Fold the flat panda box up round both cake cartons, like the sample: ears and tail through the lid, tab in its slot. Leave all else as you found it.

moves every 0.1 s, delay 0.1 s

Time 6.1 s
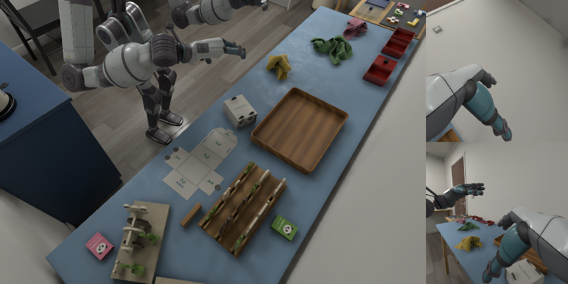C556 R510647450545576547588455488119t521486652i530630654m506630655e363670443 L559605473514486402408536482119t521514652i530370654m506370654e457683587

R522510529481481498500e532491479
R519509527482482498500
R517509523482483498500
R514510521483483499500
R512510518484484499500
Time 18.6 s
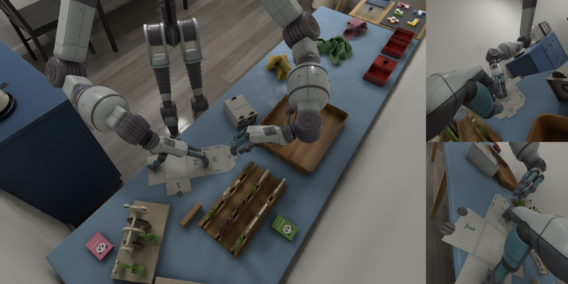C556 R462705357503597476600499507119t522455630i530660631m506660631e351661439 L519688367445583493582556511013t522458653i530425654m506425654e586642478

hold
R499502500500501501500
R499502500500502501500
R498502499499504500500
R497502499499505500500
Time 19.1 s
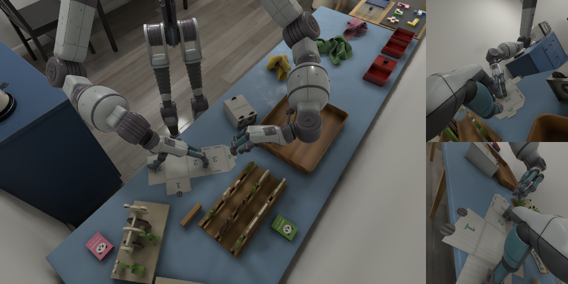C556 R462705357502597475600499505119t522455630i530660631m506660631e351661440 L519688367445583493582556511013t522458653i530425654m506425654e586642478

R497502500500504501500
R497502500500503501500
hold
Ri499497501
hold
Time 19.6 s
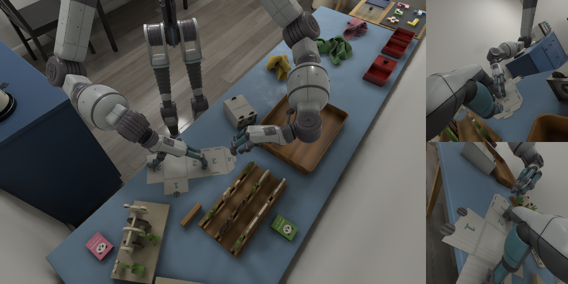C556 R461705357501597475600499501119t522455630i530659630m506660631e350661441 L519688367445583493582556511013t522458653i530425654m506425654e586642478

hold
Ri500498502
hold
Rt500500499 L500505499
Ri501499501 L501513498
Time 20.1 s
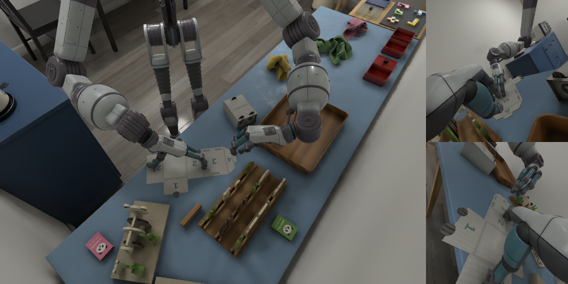C556 R461705357501597475600499501119t521456630i529659631m506660631e350661441 L519689367445583492582556511013t522458653i530425654m506425654e586642478

L501518498e495503495
Rt501500499 L501518498
L500514498500500500500
Ri501499501 L500512499
Rt501499499 L498508499
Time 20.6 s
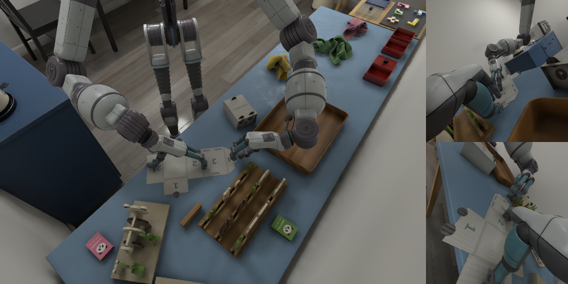C556 R461705357501597475600499500119t521456630i529659631m506660631e350661441 L519697366444583493582556511013t522458653i530425654m506425654e582644476

Ri502499501 L494504500
L492501500
L493501499
L495499499
L498497499
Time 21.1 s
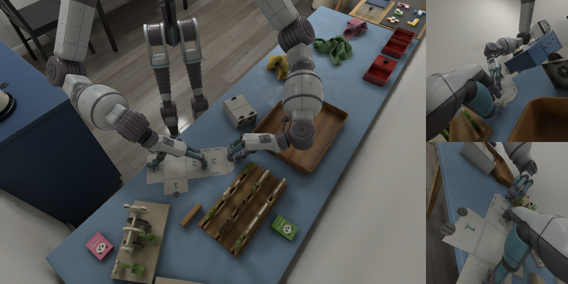C556 R461705357501597475600499500119t521456630i530659631m506660631e350661441 L516697366445583493582556511013t522459653i530425654m506425654e581645476

Rt501499499 L499496499
L499495500t500499500
L499495500t499499500
R500502500 L499496500
L498497499
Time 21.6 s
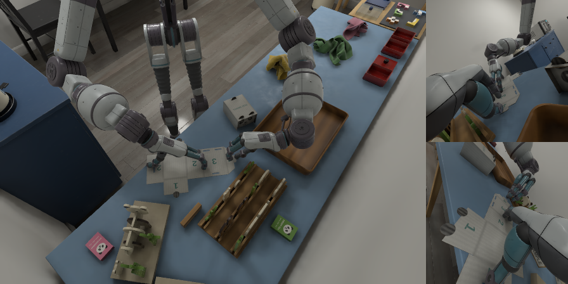C556 R461705357501597475600499500119t521455630i530659631m506660631e350661441 L516695366445583493582556511013t521459653i530425654m506425654e582645476

L497498499
L495499499
L495500499t501500500
Rt501500500i501500501 L496501500
L496503500
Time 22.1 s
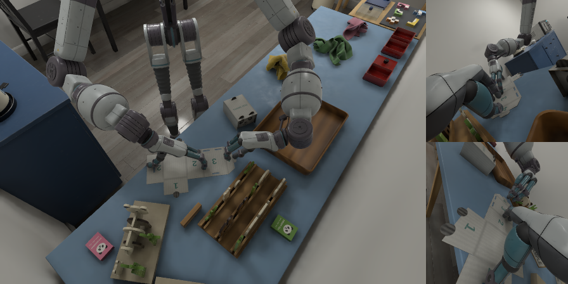C556 R461705357501597475600499500119t521455630i530660631m506660631e350661441 L513694366445583493582556511013t522459654i530425654m506425654e582645475

L496505499
Ri501499500 L497507499
L499506499
Rt501500500 L500504500
Le502497499
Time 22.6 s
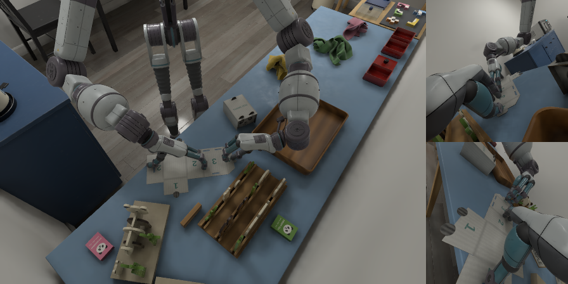C556 R461705357501597475600499500119t522455630i530660630m506660631e350661441 L512697365444583493582556511013t522459653i530425654m506425654e580646475

L499500500
hold
hold
hold
R500498500t500503502i501497503m500498502
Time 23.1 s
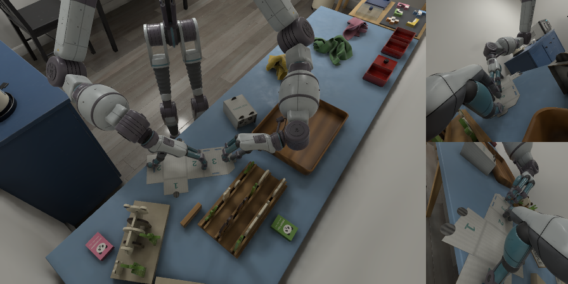C556 R461705357501597475600499500119t522455630i530660630m506660631e351661441 L512697365445583493582556511013t522459653i530425654m506425654e581645475

R500494500t500507505i500494506m500495506
R500490500t500508509i500491509m500492509
R500488500t500510509i499490509m500490509
R500487500t500511509i500489509m500489509
R499488500t500510506i500489508m500489508
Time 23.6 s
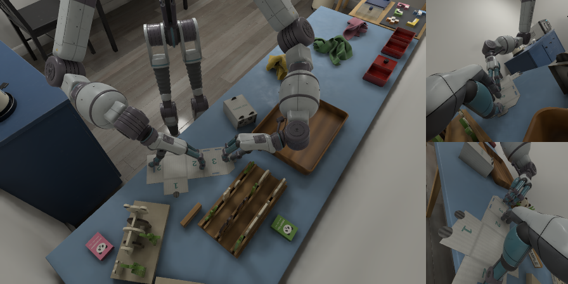C556 R461699357501597475600499500119t522469642i530646643m506646644e350660440 L512697365445583493582556511013t522459653i530425654m506425654e581645475

R499488500i500489508m500489508
R499488500501500499500t500504502i500489507m500489507
R497490499501500498500t500503502i500489506m500489506
R494494498502499497500t500503502i500489505m500489504
R491497498503499495500t500505503i500489503m500489502
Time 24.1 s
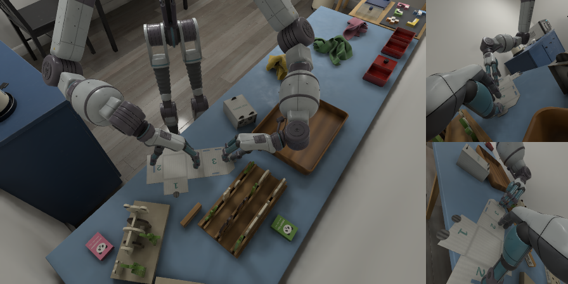C556 R459694357504597477600496501119t522477647i530629654m506629654e348658439 L512697365445583493582556511013t522459653i530425654m506425654e581645475

R489498498503499494500t500508505i500490502m500489501
R488498498503499494500t500510505i500492500m500489500
R488498498503498495500t500511504i500492500m500490500
R489498498503498495500t500511502i500491500m500490500
R489499497503499494500t500509501i500490500m500490500
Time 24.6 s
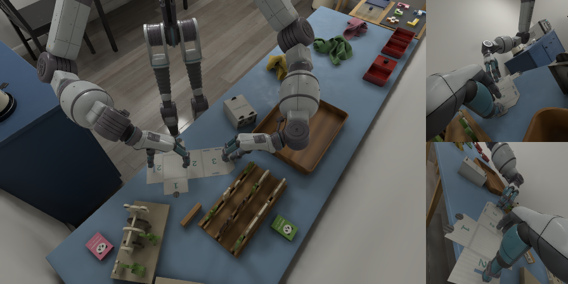C556 R454693356514597482599486504102t522491653i530614655m506613655e343657441 L512697365445583493582556511013t522459653i530425654m506425654e581645475

R489499497503499494500t500509500i500490500m500489500
R488499498503499494500t500509500i500490500m500489500
R488499498503499494500t500510500i500490500m500489500
R488499498503499494500t500510500i500489500m500489500 L500499500
R489498498503498494500t500511500i500489500m500489500 L501495500
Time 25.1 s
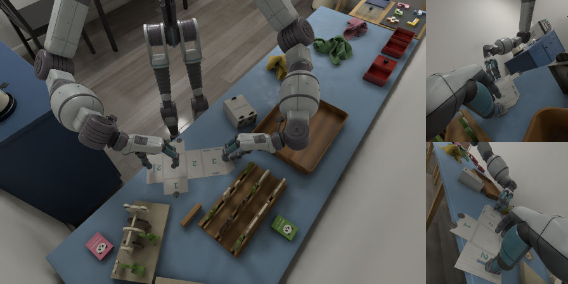C556 R447692355527595488596473505066t522508653i530596655m506594655e339657444 L512697365445583493582556511013t522459653i530425654m506425654e581645475

R489499498503498495500t500511500i500489500m500489500 L501491500
R489499498503499495500t500511500i500489500m500489500 L501488500
R489499497503499494500t500511500i500489500m500490500 L501486500
R489499497503499494500t500511500i500489500m500494500 L501483500
R489498498503499494500t500511500i500494500m500494500 L500483500
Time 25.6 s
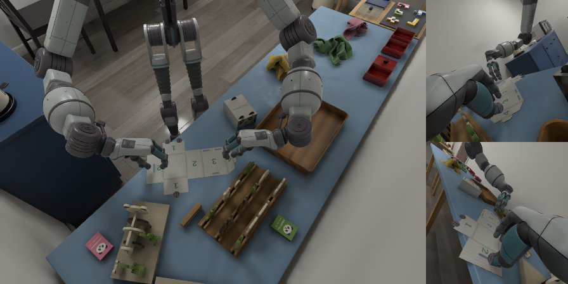C556 R442691355537593493593463506035t522524653i530580655m506579655e338657446 L513690365445583493582556511013t522459653i530425654m506425654e583643476

R489499498503498494500t500511500i500495500 L500489500
R489499498503498494500t500512500 L500497500
R489499497503499495500t500505500
R489498497502499495500t500510497i500492497m500496498
R488499498502499494500t499501500i501500500m500499500
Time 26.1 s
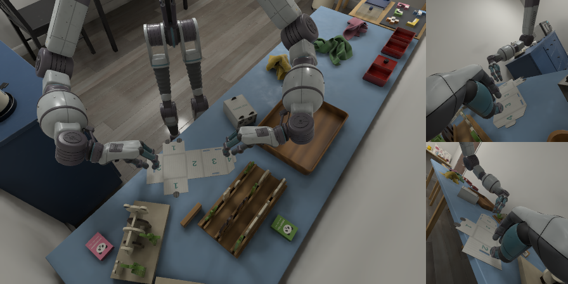C556 R436689354548588499587452506012t522540652i530571653m506573654e338658448 L513687365445583493582556511013t522459653i530425654m506425654e584643476

R489499498503499494500t499503500i500502500
R491499498503499495500t500505499i500498499m500499499
R494499498502499497500t500500501i500501500m500501500
R496501499501499499500t501500500i500501500m500501500
Rt501507498i500497499m500498499 L500500500
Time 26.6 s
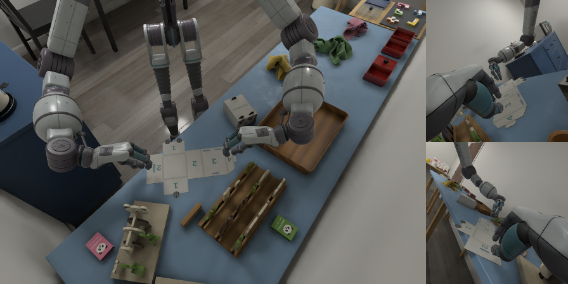C556 R432689353554584503584446506012t522541653i530573654m506574654e339659448 L512687365445583493582556511013t522459653i530425654m506425654e584643476

R500500500t500500501i500501501m500501500
Rt499498501i500502501
Rt499493501i500506501m500504501
R503497500t500493500i500508500m500507501
R506495501t500491500i500510500m500509500e498498497
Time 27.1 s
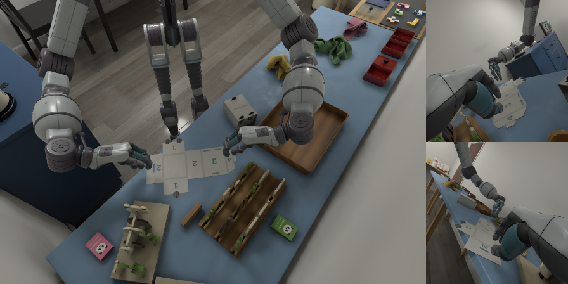C556 R433689353554584503584446506018t521539653i530577654m506578654e339659448 L512687365445583493582556511013t522459653i530425654m506425654e584643476

R511492501t500489500i500510500m500510500
R514491502499500501500t500489500i500510500m500511500
R517493503498500504500t500489500i500511500m500511500
R518497503497501506500t500489500i500511500m500511500
R519499503496501507500t500489500i500511500m500511500
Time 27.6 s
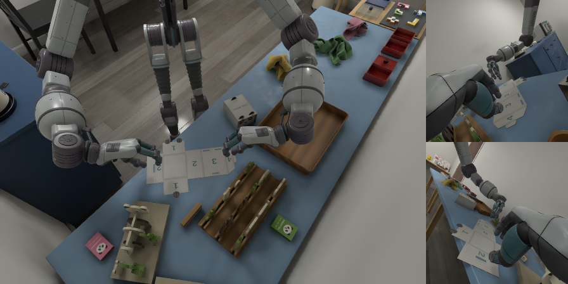C556 R441685354549587501587451507052t521522653i530595654m506595654e339658446 L512687365445583493582556511013t522459653i530425654m506425654e584643476

R519501504496501507500t500489500i500511500m500511500
R519502504496501508500t500489500i500511500m500511500
R520503504496501509500t500488500i500511500m500510500
R520502504495501509500t500488500i500510500m500510500
R520502503495502508500t500489500i500510500m500511500
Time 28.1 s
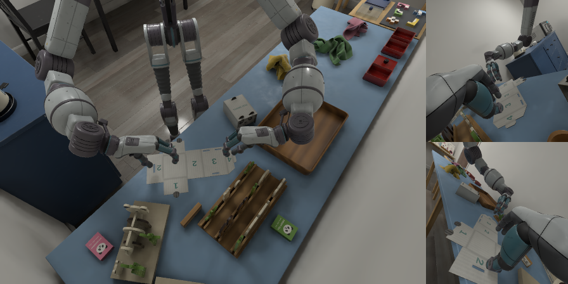C556 R452687355533594492594468508092t521502653i530614655m506614654e341657442 L512687365445583493582556511013t522459653i530425654m506425654e584643476

R519503503495502508500t500489500i500510500m500511500
R519502504495501508500t500490500i500511500m500511500
R520502504496501508500t501490499i500510499m500510500
R520503504496501509500m500507500 L501500500
R520503503495501509500 L507502501
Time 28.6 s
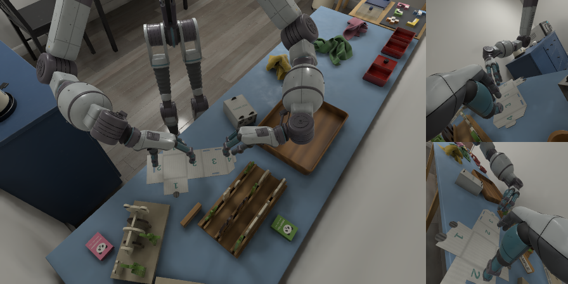C556 R461689357518597484598483507119t522488652i530629654m506629655e346656437 L513687365445583493582556511013t522459653i530425654m506425654e584643476

R520503503495501508500 L513504502
R519502504496501508500 L515507503e504497502
R518502504496501508500t500499500 L513510502
R515502502497501506500 L508514501
R510503502498500504500 L502517501500501500500
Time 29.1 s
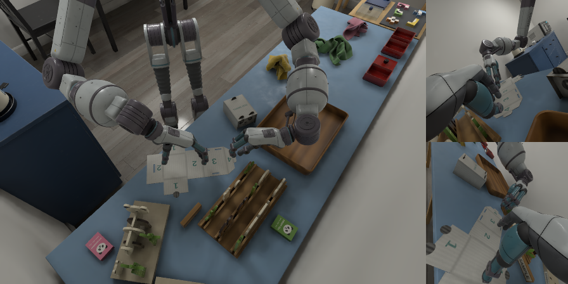C556 R470690358503597477600498506119t522486652i530629654m506630655e354657431 L519692366444583493582556511013t522459653i530425654m506425654e584643477

R505509501 L499514500
R501514500 L499511500
R500517501500500500500 L499509500
R500515501 L500507500
R500512500 L500504500
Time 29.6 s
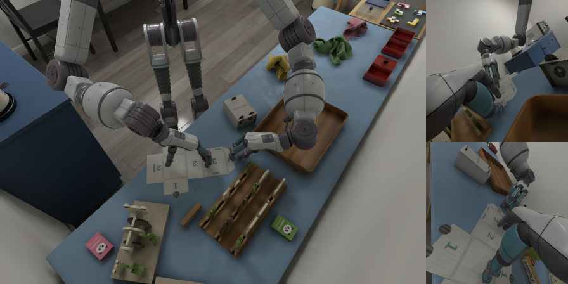C556 R471697358501597476600500506119t522486652i530629654m506630655e356659433 L519698366444583493582556510012t522458653i530425654m506425654e582645476

R500510500
R500506500 Lt499502500
hold
Lt499503500
Ri500501500
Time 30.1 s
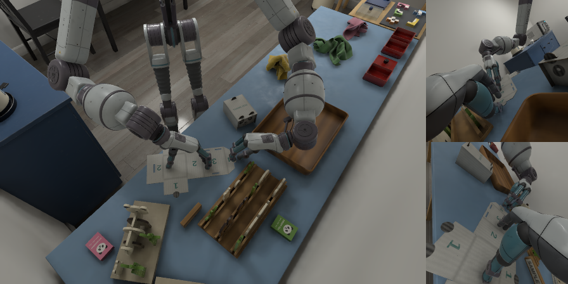C556 R472699358502597476600499506119t522486652i530629654m506630655e356659433 L519698366445583493582556510012t521457652i530425654m506425654e582645476

hold
R500502501i500501500 L496502500t499504501
R501502503 L493502500
L491502500
R500502501 L492502500t500504502
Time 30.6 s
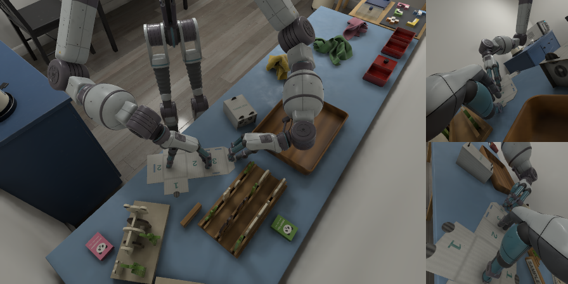C556 R472700359502597476600499506119t522486652i529629654m506630655e356659434 L516698366445583493582556510013t521459653i530425654m506425654e581645476

Ri502501500 L495500499
L496499499
L497498500
Ri502501500 L498497500t501500500
L498496500
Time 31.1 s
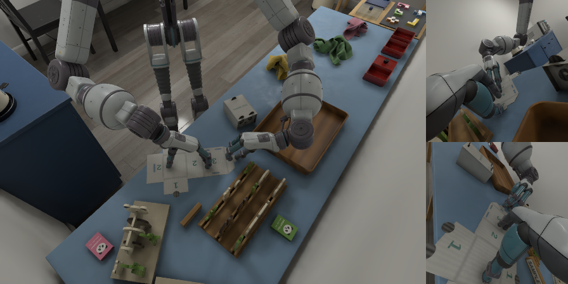C556 R472700359502597476600499506119t522486652i529630653m506630655e356660434 L515696366445583493582556510017t520463655i530425654m506425654e582645476

Ri502501500 L498496499t501497499
Ri502501500 L497497499t501496499e502497499
L495498499t501495498
L494499499t501493498
L494500499
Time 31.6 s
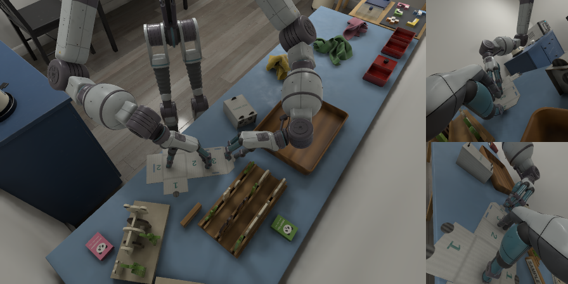C556 R472699359502597476600499506119t522486652i530629654m506630655e356659434 L514695366445583493582556510014t521460653i530425654m506425654e582644476

L494503499t501494499
Ri502503499 L494505499
L496506499
L498507499t499502501
Lt499503501
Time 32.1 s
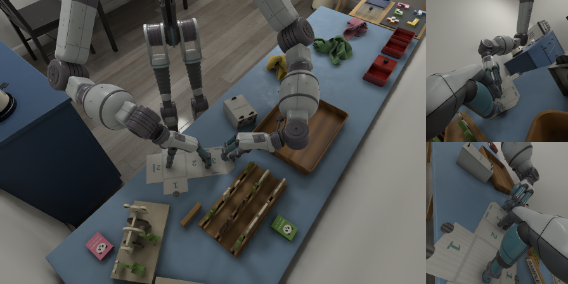C556 R471700359502597476600499506119t522486652i530629654m506630655e356659434 L511697366444583493582556510011t522456653i530425654m506425654e580646475

L500502500
hold
Lt500502500
L500500500t500503500
Ri501502499 L500494500
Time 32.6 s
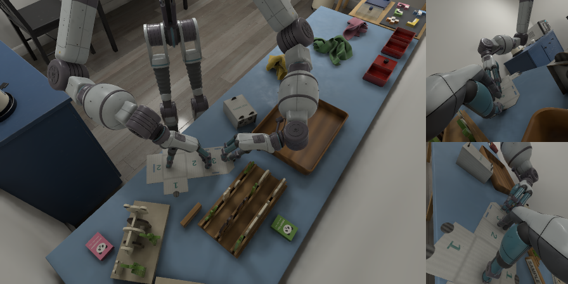C556 R471700359502597476600499506119t522486652i530630654m506630655e356659434 L511697366444583493582556510013t521458653i530425654m506425654e580646475

L502488500
L508487500
Ri500504499 L513490501t500499500
L517496502
L516502502e505495502
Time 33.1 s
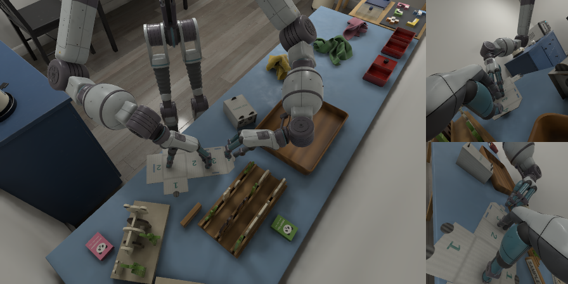C556 R472700359502597476600499506119t522486652i530631653m506630655e356659434 L517692366445583493582556510013t521459653i530425654m506425654e583644476

L510503501
hold
hold
hold
Ri501500500 L498504500500499500500
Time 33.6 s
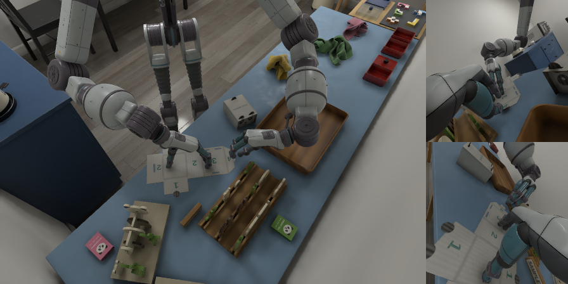C556 R471700359502597476600499506119t522486652i530632653m506630655e356659434 L519693367444583493582556510013t521459653i530425654m506425654e584643476

L496508501
L494508501500499500500
Ri501499500 L494505500
L494502500
L494500500
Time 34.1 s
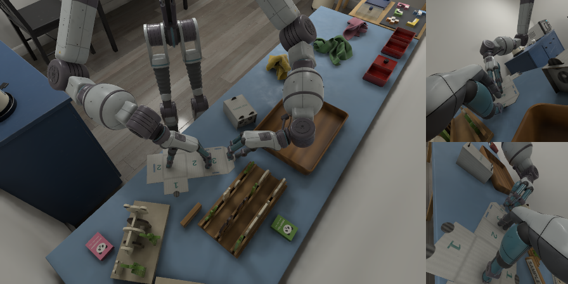C556 R472700359502597476600499506119t522486652i530631653m506630655e356659434 L516696367445583492582556511013t521459653i530425654m506425654e583645477

Rt499501500i500498501 L495499499
Ri500501500 L495499499
Rt500504501i500498500m500498500 L495501499
Rt500508502i500493502m500497500 L495501499
Rt500505502i500495502m500498500 L496501499
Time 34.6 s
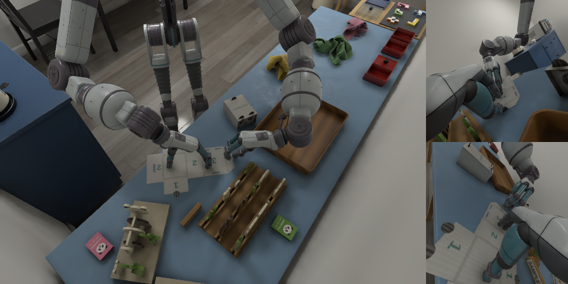C556 R472700359502597476600499506118t521490653i530630653m506628655e356659434 L513695366445583492582556512013t521459653i530425654m506425654e582645477

Rt500502501i500496502 L496502500
Rt501499500m500501500 L497503500
Rt501498499i500498500 L498503499
Ri500499500 L498505499
Rt500497499m500501500 L499506500
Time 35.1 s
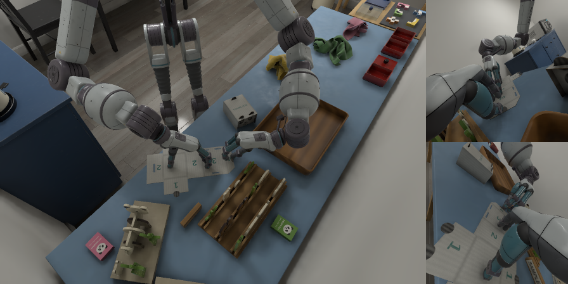C556 R472699359502597476600499506118t521489652i529627654m506629655e356659434 L512697366445583492582556511012t521458653i530425654m506425654e581646476

Rt500498500 L500505500
Ri501502500 Lt500502501
Rm500501500
Lt500504501
R500501500t500506502i501496501m500494500 Lt500504501
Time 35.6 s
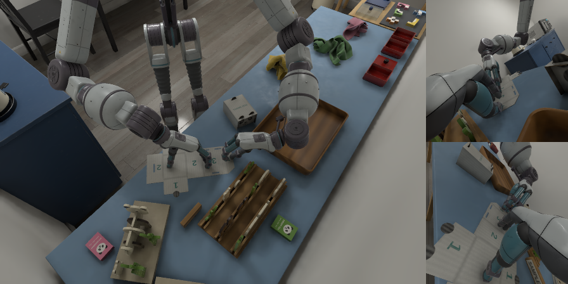C556 R472700359502597476600499506119t521488652i529630653m506630655e356659434 L512697366445583492582556511011t521456653i530425654m506425654e581646476

R500493500t500515503i500490503m500491500
R499485499t501526504i500482504m500488500 Lt500505501
R495482498501500499500t501532503i500480504m500489500
R489486497502500496500t501524500i500485502m500491500 Lt500506501
R483492496503499493500t500478496i500512497m500499500 Lt499506502
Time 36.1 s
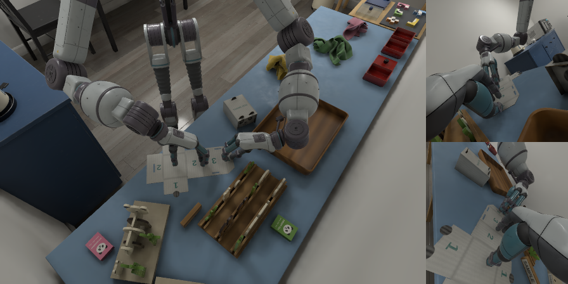C556 R469693359504597477600497506068t522522657i529607658m506614655e353657433 L512697366445583492582556511011t522457653i530425654m506425654e581646476

R479496496504499492500t499473496i500513496m500499500
R477499496505499492500t499481497i500507497m500496500 Lt499507502
R478500496505499491500t500501498i500495499m500492500
R478499495505499491500t500508500i500491500m500490500
R483499497504499493500t500510500i500490500m500490500 Lt499507501
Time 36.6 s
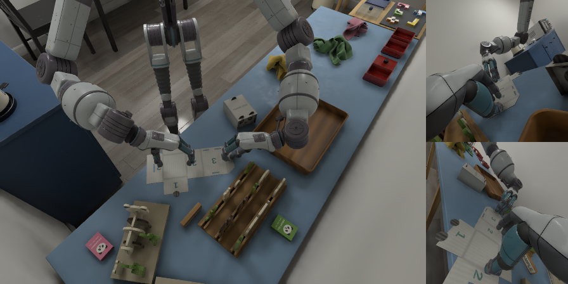C556 R457691357522597486597479508083t521504653i529611655m506604655e343656439 L512697366445583492582556511012t522457653i530425654m506425654e581646476

R492500498t500510500i500490500m500489500 Lt499508501
Rt500510500i500490500m500489500
Rt500510500i500489500m500489500
R500500500500500500500t500510500i500489500m500489500 L501500500
Rt500510500i500489500m500490500 Lt499508501
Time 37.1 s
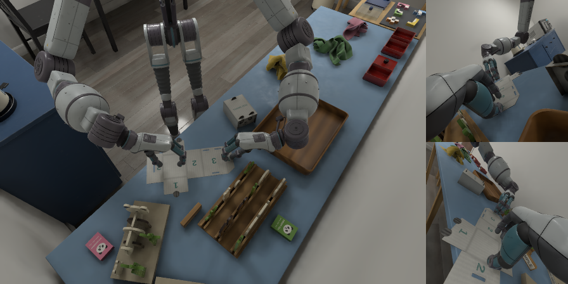C556 R456691357524596487597477508050t521520653i529594655m506587655e342656440 L512697366445583492582556511014t521460653i530425654m506425654e581646476

Rt500510500i500489500m500490500
Rt500510500i500489500m500494500
Rt500510500i500490500m500494500
Rt500511500m500495500 Lt500504501
R500501499t500511500i500494500 L500503500
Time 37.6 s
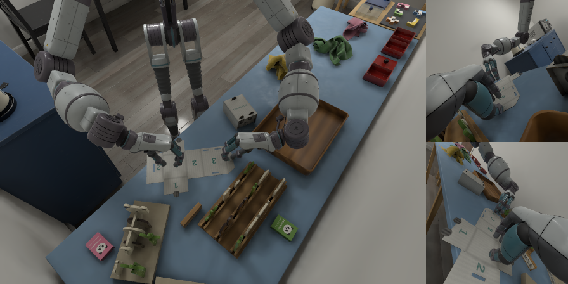C556 R456691357524596487597477508021t522536654i529579655m506576655e342656440 L512697366445583492582556511015t521461653i530425654m506425654e581646476

R498501499501500499500t500507498i500493498m500496499 L500504500
R494501498502499498500t500501500i500498500m500499500 L500505500t500503501
R486500497503499495500t500501500i501499500
R480499496504499492500t501509498i500495499m500498499 Lt499504502
R477499495504499491500t499500500i500499500m500501500
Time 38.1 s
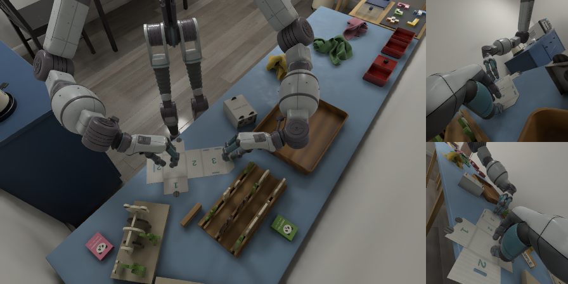C556 R451691356531595491595470508011t522542653i530574654m506574654e340656442 L512697366445583492582556511013t522458653i530425654m506425654e581646476

R477498495504499491500t499499500
R478499496505499492500
R478500495505499492500
R478500495505499492500
R479499495504499492500 Lt499506501
